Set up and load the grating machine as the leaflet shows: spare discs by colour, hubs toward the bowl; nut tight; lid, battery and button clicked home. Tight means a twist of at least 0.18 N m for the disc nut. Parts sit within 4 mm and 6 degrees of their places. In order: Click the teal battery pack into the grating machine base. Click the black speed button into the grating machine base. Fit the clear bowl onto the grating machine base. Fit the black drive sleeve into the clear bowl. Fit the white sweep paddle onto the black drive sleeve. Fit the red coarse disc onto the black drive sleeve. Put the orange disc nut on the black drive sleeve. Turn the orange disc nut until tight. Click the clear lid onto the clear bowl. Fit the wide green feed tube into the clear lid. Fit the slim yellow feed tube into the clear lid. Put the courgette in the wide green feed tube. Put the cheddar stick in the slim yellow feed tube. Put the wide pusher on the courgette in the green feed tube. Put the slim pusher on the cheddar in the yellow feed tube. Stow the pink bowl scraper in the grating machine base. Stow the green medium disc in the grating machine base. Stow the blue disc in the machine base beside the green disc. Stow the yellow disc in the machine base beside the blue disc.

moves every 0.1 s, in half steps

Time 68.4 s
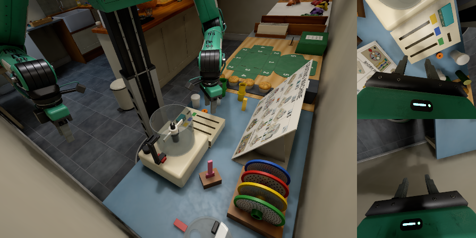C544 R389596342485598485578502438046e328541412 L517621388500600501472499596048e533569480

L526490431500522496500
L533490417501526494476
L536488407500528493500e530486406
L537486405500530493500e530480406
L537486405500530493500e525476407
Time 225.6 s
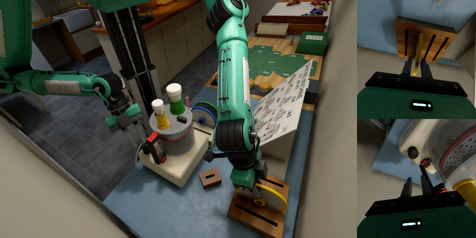C544 R449612340526589462593488536024e345556384 L539628302535592480550500587024e530535396

hold
hold
L501498503
L501494503
L501474503
L502450504
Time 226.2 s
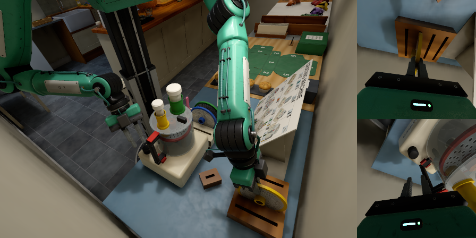C544 R449612340527589462593488536024e345556384 L539626302535592480550500587008e532535397

L503426507e561482512
L502414513501500503500
L498422527504500505500
L496440545507502511500
L491460572510502518500
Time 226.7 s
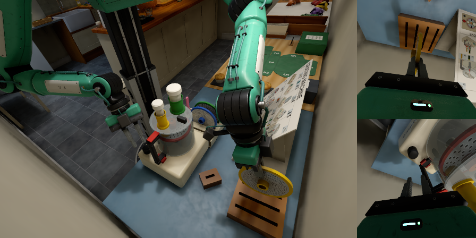C544 R449612340527588462593488536024e344556384 L538608307531593482551500586008e549532403

L487470593514502523500
L482476606516502527500e563510565
L475476609516502527500e558508566
L468478609518504528500e547512564
L462482608520504529500e537514563
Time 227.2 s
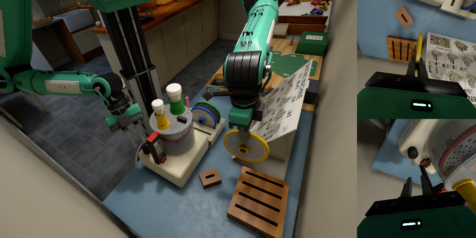C544 R449612340526589462593488536024e344556384 L533601333509599494553501585008e565535421

L458488606520502529500e528516562
L451498606520502529500e519520561
L443502604520504529500e512524557
L439506599518504528500e505526553
L438516593518502528500e498528548
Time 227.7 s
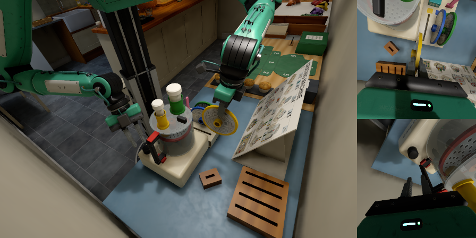C544 R449612340526589462593488536024e344556384 L520600359484598510555500583008e570540437

L438526586516502527500
L443542570514502523500
L454552556511502516500
L468548537508502510500
L482536522506500506500
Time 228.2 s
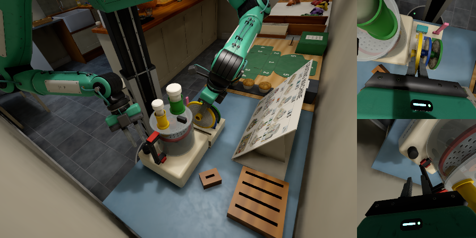C544 R449612340526588462593488536024e345556384 L507611376468592522556500583008e566548446

L491518511502500504500
L497506505
hold
hold
L503502507492500505500
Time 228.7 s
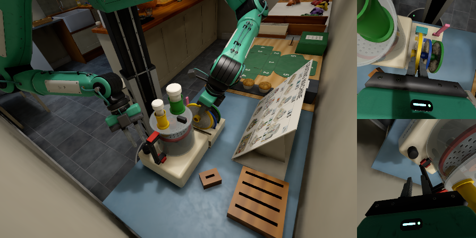C544 R449612340526588462593488536024e345556384 L506614377466591523556501583008e566549447

L507506511488500509500
L508512514485500509500
L505514510488500509500
L503514507492500505500
L501512503
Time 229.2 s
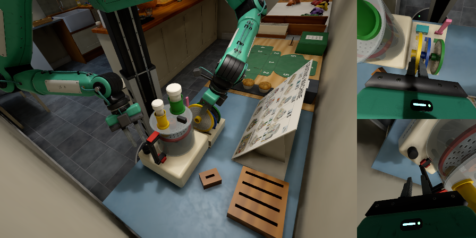C544 R449612340526588462593488536024e345556384 L507617379460591513556513582008e567549455

L501508503
L501504506
L504504509
L503506511
L500508507505500496500
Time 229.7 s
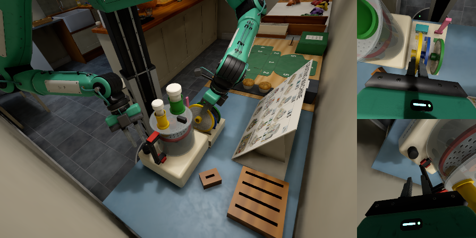C544 R449612340526588462593488536024e345556384 L508618380459590513556514582008e568549456

L497510501509500494500
L493516493514500490500
L490522489516500489500
L491522495511500490500
L494524501
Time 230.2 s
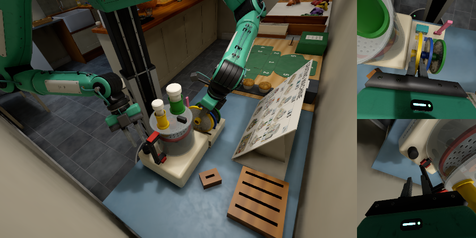C544 R449612340526588462593488536024e345556384 L507617377464591523557502582008e565550447

hold
hold
L497508508
L499494506
L496482502502500497500
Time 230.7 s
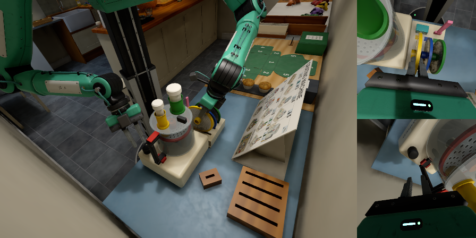C544 R449612340526589462593488536024e345556384 L506617377465591522556502583008e565550448

L496474500e507488485
L496480500501500498500
hold
L500498504
hold
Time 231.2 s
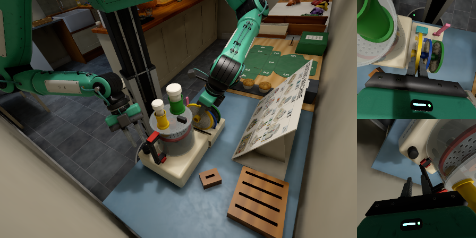C544 R449612340526588462593488536024e345556384 L506614377466591523556500583008e566548447

hold
hold
L503502507494500506500
L505506510488500509500
L508512514486502510500
L505512510489502507500
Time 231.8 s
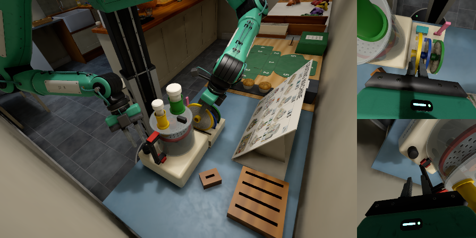C544 R449612340526588462593488536024e345556384 L507615378462591517557509582008e567549452

L503514507492500505500
L501512503
L501508503
L501504506
L502504508
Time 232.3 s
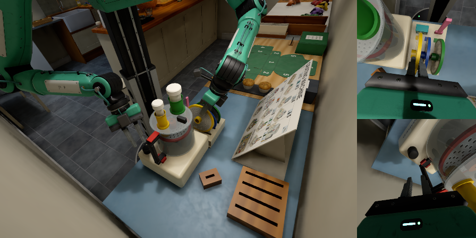C544 R449612340526588462593488536024e345556384 L508617379459590514556513582008e567549455

L504506509501500498500
L501508506505500496500
L497512501509500494500
L491516495514500490500
L489522491515500488500
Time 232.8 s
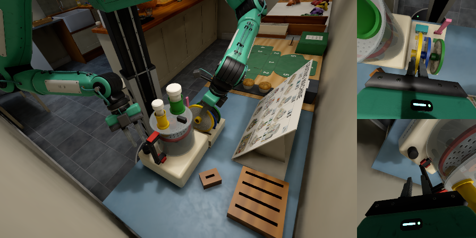C544 R449612340526588462593488536024e345556384 L507617378461591518557508582008e566549451

L491524495511500490500
hold
hold
hold
L497510508
